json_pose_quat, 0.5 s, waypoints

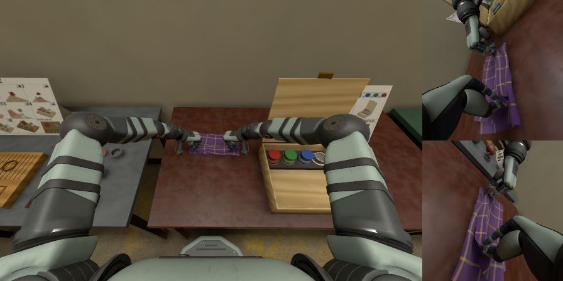R 586 -87 841, 6 1 -100, 49 87 3, 0, tips 11 25 104, 15 35 103, 5 38 53, -8 37 47. L 584 77 838, 5 -1 -100, -48 88 -3, 0, tips 14 -35 103, 14 -45 104, 5 -38 53, -8 -36 47. Base. Head 0 53. Camera 131 0 1492, 60 0 -80, 0 -100 0
{"right": {"position": [0.586, -0.087, 0.841], "rotation": [0.028, 0.255, 0.966, 0.010], "gripper": 0.000, "thumb": [0.011, 0.025, 0.104], "index": [0.015, 0.035, 0.103], "middle": [0.005, 0.038, 0.053], "ring": [-0.008, 0.037, 0.047]}, "left": {"position": [0.584, 0.077, 0.838], "rotation": [0.021, -0.247, 0.969, -0.012], "gripper": 0.000, "thumb": [0.014, -0.035, 0.103], "index": [0.014, -0.045, 0.104], "middle": [0.005, -0.038, 0.053], "ring": [-0.008, -0.036, 0.047]}, "base": [0.000, 0.000, 0.000], "head": [-0.001, 0.921]}

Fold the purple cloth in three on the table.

{"right": {"position": [0.560, -0.087, 0.822], "rotation": [0.000, 0.235, 0.972, 0.004], "thumb": [0.014, 0.042, 0.099], "index": [0.018, 0.023, 0.096], "ring": [-0.008, 0.036, 0.047]}, "left": {"position": [0.558, 0.077, 0.818], "rotation": [-0.002, -0.227, 0.974, -0.002], "thumb": [0.014, -0.045, 0.099], "index": [0.016, -0.034, 0.099], "ring": [-0.008, -0.035, 0.048]}, "head": [0.002, 0.920]}
